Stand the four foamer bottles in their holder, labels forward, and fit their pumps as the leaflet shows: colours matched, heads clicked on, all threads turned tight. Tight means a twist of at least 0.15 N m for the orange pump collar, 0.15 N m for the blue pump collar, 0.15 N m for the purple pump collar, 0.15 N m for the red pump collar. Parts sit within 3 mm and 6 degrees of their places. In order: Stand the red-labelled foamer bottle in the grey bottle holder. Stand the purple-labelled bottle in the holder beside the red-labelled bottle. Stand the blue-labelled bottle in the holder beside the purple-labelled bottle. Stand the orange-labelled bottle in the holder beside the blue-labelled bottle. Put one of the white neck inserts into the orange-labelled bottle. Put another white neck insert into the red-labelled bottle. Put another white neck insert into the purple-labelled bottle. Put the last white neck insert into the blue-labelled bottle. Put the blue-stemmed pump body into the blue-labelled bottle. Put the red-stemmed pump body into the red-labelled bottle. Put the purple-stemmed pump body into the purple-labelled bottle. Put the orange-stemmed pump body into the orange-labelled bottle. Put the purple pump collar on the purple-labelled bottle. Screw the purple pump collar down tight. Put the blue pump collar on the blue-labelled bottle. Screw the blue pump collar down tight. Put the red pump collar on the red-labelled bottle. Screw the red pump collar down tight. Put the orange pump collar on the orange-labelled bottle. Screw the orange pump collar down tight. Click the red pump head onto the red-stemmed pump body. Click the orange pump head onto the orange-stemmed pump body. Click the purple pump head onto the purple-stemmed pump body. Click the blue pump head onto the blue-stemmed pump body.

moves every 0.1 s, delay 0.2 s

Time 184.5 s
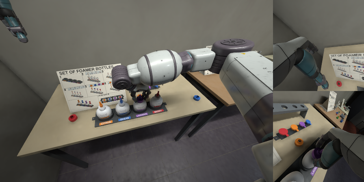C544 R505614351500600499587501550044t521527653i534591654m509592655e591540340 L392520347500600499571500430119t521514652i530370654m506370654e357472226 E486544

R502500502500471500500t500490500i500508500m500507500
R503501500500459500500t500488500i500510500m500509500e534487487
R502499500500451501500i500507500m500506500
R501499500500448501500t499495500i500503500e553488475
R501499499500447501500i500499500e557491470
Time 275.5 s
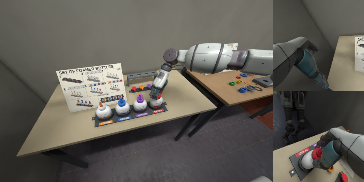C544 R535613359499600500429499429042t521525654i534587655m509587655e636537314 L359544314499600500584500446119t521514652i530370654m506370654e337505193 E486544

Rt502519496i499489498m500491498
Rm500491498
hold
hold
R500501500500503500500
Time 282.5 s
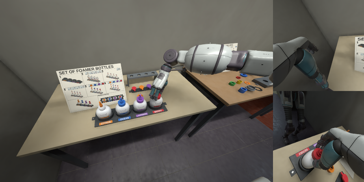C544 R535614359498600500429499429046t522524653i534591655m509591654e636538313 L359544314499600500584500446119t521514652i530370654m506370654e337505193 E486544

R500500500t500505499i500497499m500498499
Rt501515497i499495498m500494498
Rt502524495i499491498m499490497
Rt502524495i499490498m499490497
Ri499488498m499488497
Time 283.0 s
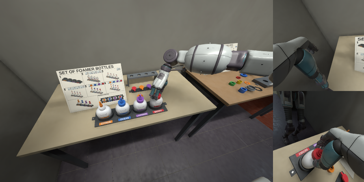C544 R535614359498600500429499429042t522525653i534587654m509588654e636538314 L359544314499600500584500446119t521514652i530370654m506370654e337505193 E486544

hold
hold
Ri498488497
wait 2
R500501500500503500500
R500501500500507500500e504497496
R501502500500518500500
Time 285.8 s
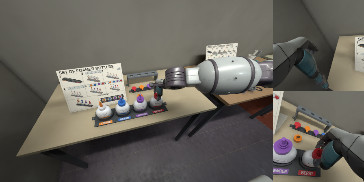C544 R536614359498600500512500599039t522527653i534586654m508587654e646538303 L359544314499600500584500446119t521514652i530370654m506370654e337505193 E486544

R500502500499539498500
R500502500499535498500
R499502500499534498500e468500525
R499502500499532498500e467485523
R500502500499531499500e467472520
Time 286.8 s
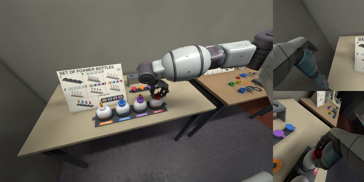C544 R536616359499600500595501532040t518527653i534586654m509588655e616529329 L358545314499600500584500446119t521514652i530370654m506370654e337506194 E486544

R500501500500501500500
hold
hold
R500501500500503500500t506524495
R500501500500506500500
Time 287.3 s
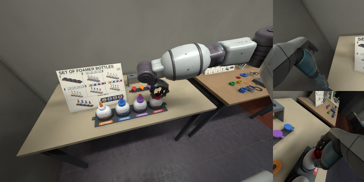C544 R536615359500600500595501531040t520527653i534586654m509587654e614526329 L359544314499600500584500446119t521514652i530370654m506370654e337505193 E486544

R500501500499511500500
R500501500499514500500e492494504
R500502500500514500500e491490504
R500501500500511500500t509524495i498490498e492489503
R500501499500507500500
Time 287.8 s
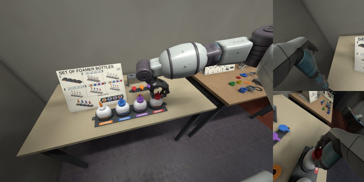C544 R536615359499600499599501517040t518527653i534585654m509588654e612527330 L359544314499600500584500446119t521514652i530370654m506370654e337506193 E486544

R500501500t511524495
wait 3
Rt511519496i498492498m499490497
Rt511516498i498493499m499492498
Rt510513498i498495499m499493498
R500501500499500500500t508511498i498496499m500494498
R500501500499495500500t507510499
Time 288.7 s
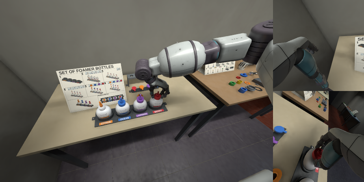C544 R535615359499600500599501510040t519526653i534586655m509588654e610524331 L359544314499600500584500446119t521514652i530370654m506370654e337505193 E486544

R500501500500490500500t507509499i499496499m500495498
R500501500500488500500t506508499i499496499m499495499
R500501500500489500500i499497499
R500501501500493500500t503507499
R500501501t501507499m500497499
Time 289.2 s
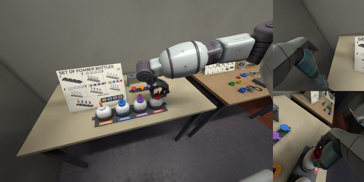C544 R535615359500600499597501524041t523526653i533587654m509587654e611523330 L359544314499600500584500446119t521514652i530370654m506370654e337505194 E486544

hold
Rt500506499i500496500
hold
Rt500503500i500498500m500498500
R500500500t501500500i500500499m500499500
Rt500499500i500501500m500501500
hold
Rt500499500i499501500m500502500
Ri499502500
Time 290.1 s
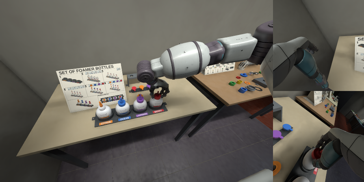C544 R536615359500600499596501528044t524524653i534589654m508588654e612523329 L359544314499600500584500446119t521514652i530370654m506370654e337505193 E486544

R500498500t500498500i500503500m500503500
R500493500t500494500i500506500m500507500e501494500
R500484500t499491500i501509500m500510500e501488497
R500474500t498492500i500510500m500510500
R499468501500498500500
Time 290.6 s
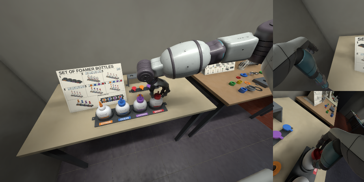C544 R536613359500600499596501528053t524521653i533593655m508594654e612522329 L359544314499600500584500446119t521514652i530370654m506370654e337505193 E486544

R498468502500494500500m501503500
R496474503500488500500i500501500
R494483505500482500500e507488493
R492492506500476500500e508492493
R491497507500473500500e512496492
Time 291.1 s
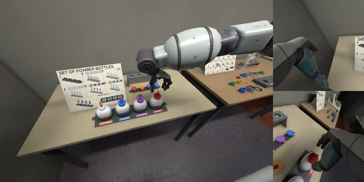C544 R534599360500600499592501539067t522514653i533602655m509602654e615516326 L359544314499600500584500446119t521514652i530370654m506370654e337505193 E486544

R490499507500471501500e513500491
R491500507500470501500e515500489
R491501507500470501500e518503488
R491502507501470501500e519504487
R490502508501470501500e521504486
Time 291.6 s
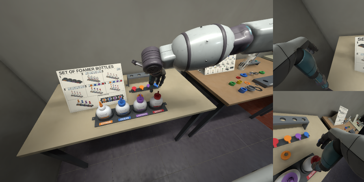C544 R530598363501600499563501578068t522514653i533602655m509602654e620513322 L359544314500600500584500446119t521514652i530370654m506370654e337505193 E486544

R490504507500470501500e521506486
R490508507500471501500e521510487
R491510508500471502500e519512487
R491513507500470502500e518512487
R491513508500470502500e516511488
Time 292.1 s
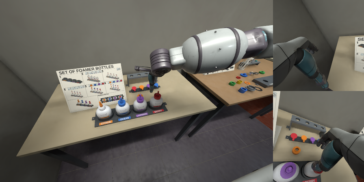C544 R525600367501600499516500599068t522514653i533602655m509602654e629515317 L359544314500600500584500446119t521514652i530370654m506370654e337506193 E486544

R490513508500470502500e514512490
R490512508500470502500e512508491
R491513507500470502500
R491514507500470502500
R491513508500471501500
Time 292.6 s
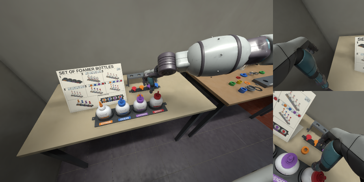C544 R520606371501600500463500593068t522514653i533602655m509602654e635520312 L359544314499600500584500446119t521514652i530370654m506370654e337505193 E486544

R490513508499471501500e499507503
R490513507499471501500e497509505
R490513508499471502500
R491512508500471502500
R490512508500472501500e490517512 Le499500500
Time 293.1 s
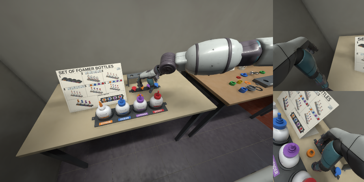C544 R515611374501600501422500563068t522514653i533602655m509602654e635522312 L359543314499600500584500446119t521514652i530370654m506370654e337505193 E486544

R490512508499472501500e488527514
R490514508499471501500 Le500499500
R491515507499471501500
R490513507500472501500
R491516506500475501500
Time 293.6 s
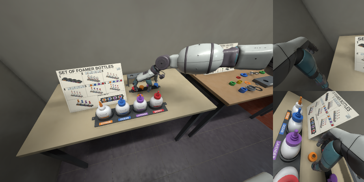C544 R510618379500600501402499517068t522514653i533602655m509602654e629532319 L359544314499600500584500446119t521514652i530370654m506370654e337506193 E486544

R493519505500480500500
R496519503500487500500
R498516502500493500500
R499510501
R500505500
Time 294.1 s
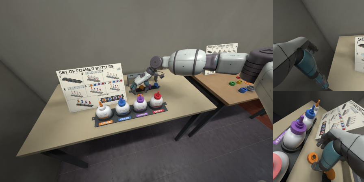C544 R507626381499600501402499483068t522514653i533602655m509602654e620542326 L359544314499600500584500446119t521514652i530370654m506370654e337506193 E486544

hold
hold
R500504500t500503500i500497500m500497500e500497500
R500508500t500502500i500499500m500499500
R501514500t500508500i500497500m500497500
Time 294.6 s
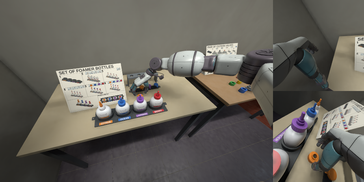C544 R506628381498600501402499482068t522514653i533602655m509602654e619544327 L359544314499600500584500446119t521514652i530370654m506370654e337506193 E486544

R501518500t500502500
R500519500t500504500i500498500m500498500
R500517500t500508499i500494500m500495499
R500512500t500502500i500497500m500497500
R500507499t499503500i500495500m500496500
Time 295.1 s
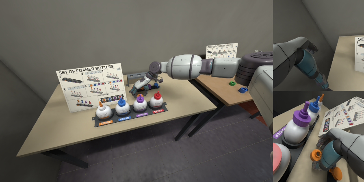C544 R507636381499600501402499482059t522519653i533598655m509598654e618547327 L359544314499600500584500446119t521514652i530370654m506370654e337506193 E486544

Rt499499500i501500500m500501501
Rt500506500i500497500m500498500
Rt500499500i500499500m500499500
Rt500503500i500495500m500495500
Rt500503500i500495500m500495500
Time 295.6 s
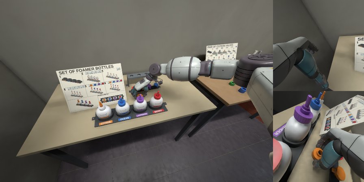C544 R507639381499600501402499482049t521525653i534593655m509595654e618549327 L359544314499600500584500446119t521514652i530370654m506370654e337506193 E486544

Ri500495500m500495500
Rt500499500i500500499m500495500
Rt500503500i500498500m500499500
Rt501511498i500495499m500497499
Rt501518497i499492499m499494498
Rt501518496i499492498m499493497
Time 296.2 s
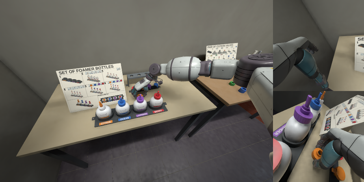C544 R507639381499600501402499482044t521525653i534590654m509589655e618549327 L359544314499600500584500446119t521514652i530370654m506370654e337506193 E486544

Rt501518496i499490498m499491497
hold
hold
R500496500
R499489500e501491500
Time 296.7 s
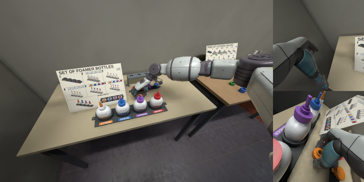C544 R507639381499600501402499482041t522528653i534589654m508589654e618549327 L359544314499600500584500446119t521514652i530370654m506370654e337506193 E486544

R497476499e500485501
R495465497e503482499
R492454494500499499500e501479500
R490448492e500477500
R487444491499498500500e499474500
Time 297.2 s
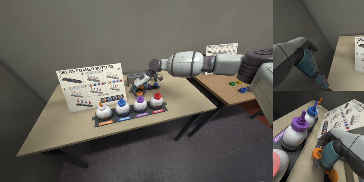C544 R505628380499600501402499482041t522528653i534589654m508589654e619544327 L359544314499600500584500446119t521514652i530370654m506370654e337506193 E486544

R486445490e498475500
R481452486499498500500
R475460483500497500500
R467476476500496500500e483487509
R460486472499495500500e477487512
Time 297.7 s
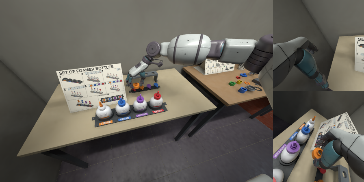C544 R498602375499600501402499478041t522528653i534589654m508589654e618532327 L359544314499600500584500446119t521514652i530370654m506370654e337506194 E486544

R454494468499495500500
R452498466500495500500
R451500464500494500500e467494515
R452500465500494500500e464494515
R452499465500494500500e462492514
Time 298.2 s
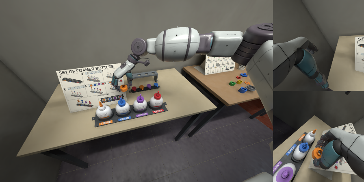C544 R476596359499600501405500470041t522528653i534589654m508589654e606527333 L359544314499600500584500446119t521514652i530370654m506370654e337506193 E486544

R453499465499495500500e461494513
R454494468499495501500e461491511
R460493471499496501500
R469493478500497501500
R479495484500497501500
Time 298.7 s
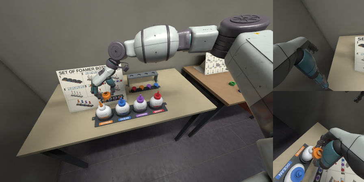C544 R452595342500600500408500461041t522528653i534589654m508589654e586522340 L359544314499600500584500446119t521514652i530370654m506370654e337505193 E486544

R489500491
R495504496
hold
R500503500
hold
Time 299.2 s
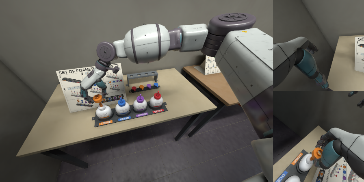C544 R444594336499600499409499458041t522528653i534589654m508589654e577522342 L359544314499600500584500446119t521514652i530370654m506370654e337506193 E486544

hold
Rt500517496i498490498m501492498
R500502500
R500505501
R500512501499500499500e497503501
R500520501e495508502
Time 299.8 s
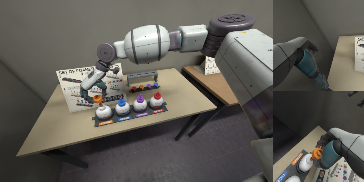C544 R444595336499600499409499458041t521528653i534589654m509589654e577522342 L359544314499600500584500446119t521514652i530370654m506370654e337506193 E486544

R500524501499500499500e497510502
R501526500e499514502
R500521500499500500500e498512502
R500518499e498510501 Le501498500
R500512500
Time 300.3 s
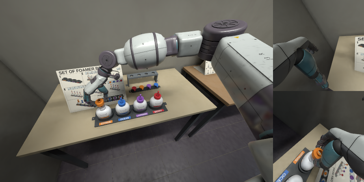C544 R444604337500600498409499458041t521528653i533588654m509589654e576527343 L359544314499600500584500446119t521514652i530370654m506370654e337506193 E486544

R500506501
R501508499
R500505500
hold
hold
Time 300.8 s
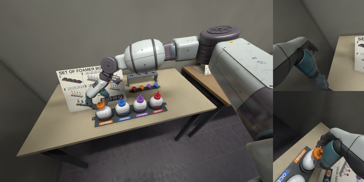C544 R444610337500600497409499458041t521528653i533588654m510589654e575530344 L359544314499600500584500446119t521514652i530370654m506370654e337505194 E486544

Rt502517497
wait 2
R500503501
R500501501
R500499500501500501500
R501497500502500502500
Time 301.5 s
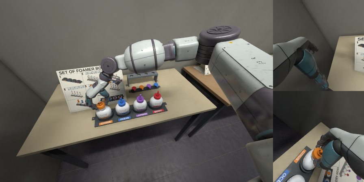C544 R444610337500600497409499458041t521528653i533588654m510589654e575531344 L359544314499600500584500446119t521514652i530370654m506370654e337505194 E486544

R501497499503500502500
R501500499503500502500
R501503499
R501506500
R500505500500500501500
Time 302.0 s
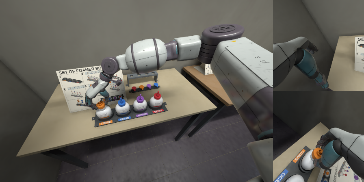C544 R444610336498600501409498458041t521527653i533588654m510589654e576529343 L359544314499600500584500446119t521514652i530370654m506370654e337505193 E486544

R500504500
Rt503518496
hold
hold
R500501500500500499500
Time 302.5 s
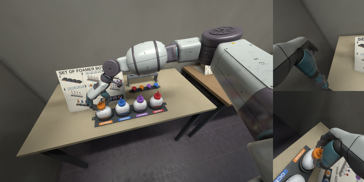C544 R444612336497600501409497458041t521527653i533588654m510589654e577531343 L359544314499600500584500446119t521514652i530370654m506370654e337505193 E486544

R500502501500501499500e497495500
R500504501499507499500e500488499
R501504501499514499500e501482498
R501504500500520499500e500471496
R501503499501523499500 Le500501500
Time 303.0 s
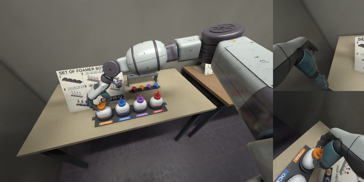C544 R445613337498600500407498464041t522528653i533588654m509589654e577529343 L359544314499600500584500446119t521514652i530370654m506370654e337505193 E486544

R500502499501523500500e493459494
R501505498500523500500e494470495
R500502500500524500500e501491498
R500504499500524500500e508519503
R500502500500525500500e511534505 Le500501501
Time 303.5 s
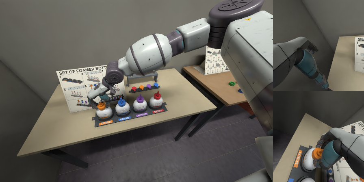C544 R445613337499600501400499502041t522527653i533588654m509589654e575513341 L359544314499600500584500446119t521514652i530370654m506370654e337505193 E486544

R500503500500525500500
R500503500501530500500
R499502499501536499500
R499502498501542499500e476517506
R499503499501547499500e463513507
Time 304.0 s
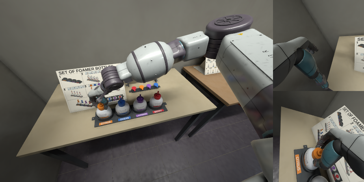C544 R445613336499600500412500548041t522527653i533588654m509589654e577523342 L359544314499600500584500446119t521514652i530370654m506370654e337505193 E486544

R499503499501550500500e452509506
R499503499501552499500
R498502499501552498500e441511503
R498503499500552498500e440514500
R498503499500552498500e444515498
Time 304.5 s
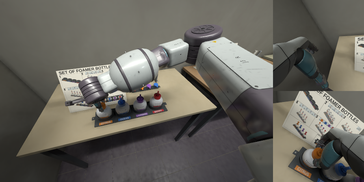C544 R445614336499600499477501597041t522527653i533588654m509589654e561530345 L359544314499600500584500446119t521514652i530370654m506370654e337505194 E486544

R499503499500550498500e446499495
R499503500500545497500e450477492
R499502500500534497500e462474492
R499502500500522498500t500511498i500494499m499495499
R500501500500510499500t500503500i500499500m500499500
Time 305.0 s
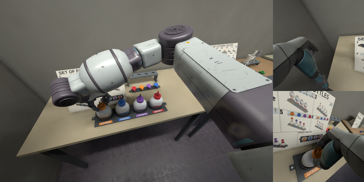C544 R444614336499600499557502582041t522527653i533588654m509589654e536530344 L359544314499600500584500446119t521514652i530370654m506370654e337505194 E486544

Rt500499500i500501500m500501500e496498499
R500500500e496490498
R500499500499498499500t501500500i500501500m500501500e498488498
R500499500500493499500t501500500i500501500e502489499
R501499500500484500500t501497500i500504500m500504500
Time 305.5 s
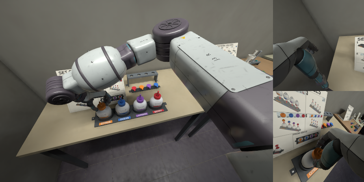C544 R444613336500600499567501574044t521525653i534590654m509590654e529526342 L359544314499600500584500446119t521514652i530370654m506370654e337505193 E486544

R502500500500470500500t500492500i499509500m500508500e521486502
R502499501500458501500t499489500i500510500m500510500
R501499501500451501500t499492500e543483503
R501500500499448501500e549486502
R500499500499447501500t500499500e554488501
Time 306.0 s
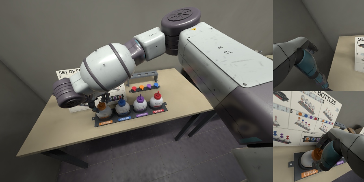C544 R445613336501600499527500596062t521517653i533599654m509599654e536520343 L359544314500600500584500446119t521514652i530370654m506370654e337505193 E486544

R501501499499448501500e557493500
R501498501500448502500e555494497
R501499500499448502500
R501498501499452502500e540493494
R500500501498456502500
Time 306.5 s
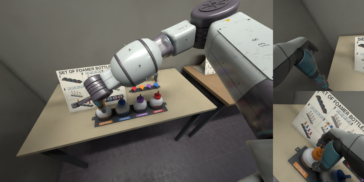C544 R445613336502600501440500580066t521514653i534601654m509601654e560514343 L359544314500600500584500446119t521514652i530370654m506370654e337506193 E486544

R500500501499464501500e512479493
R499499501499473501500
R499499500499479501500
R500500500498481501500
R500499501499481501500
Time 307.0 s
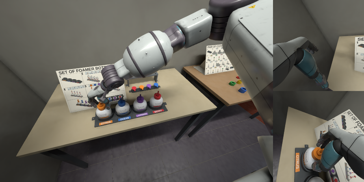C544 R445613336500600501404500528066t521514653i534601654m509601654e571506339 L359544314499600500584500446119t521514652i530370654m506370654e337505193 E486544

R499499502499481500500t500504500i500497500m500497500e503506502
R499500500499480500500t500502500i500499500m500500501e516535509
R499501500499479500500t500507500i500497500m500497500e522556513
R501501501499479501500t500502500e520558510
R501500501499479500500t500502500e512552508 Le500501500
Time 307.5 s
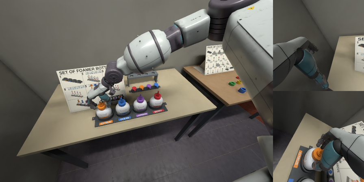C544 R444613337500600501400500494063t521517653i534599654m509600655e571506340 L359544314500600500584500446119t521514652i530370654m506370654e337506194 E486544

R500501500500480500500t500506499i500496500m500496499
R499501499500481500500t500501500i500498500m500498500
R498497500500487501500t500504500i500495500m500496500
Rt500503500i500495500m500496500
Rm500496500
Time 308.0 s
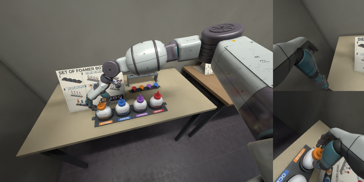C544 R444612337499600501408499460053t521522653i534595654m509596654e576529343 L359544314499600500584500446119t521514652i530370654m506370654e337505193 E486544

Rt500503500i500495500m500496500
Rt500503500i500496500m500496500
Ri500495500m500496500
Rt500498500i500501500m500496500
Rt500505500i499498500m500499500
